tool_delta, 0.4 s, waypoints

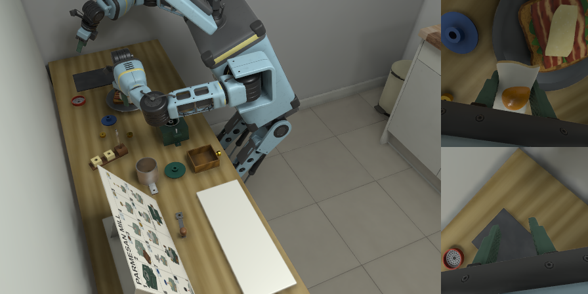R -637 990 1608, -48 87 10, 20 0 98, 45. L -381 1076 1327, 0 100 2, 54 -1 84, 43. Base. Camera 1137, 0 72 70, 100 0 0

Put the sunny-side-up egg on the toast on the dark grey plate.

R500501500 L562542501501501499499 B500500500
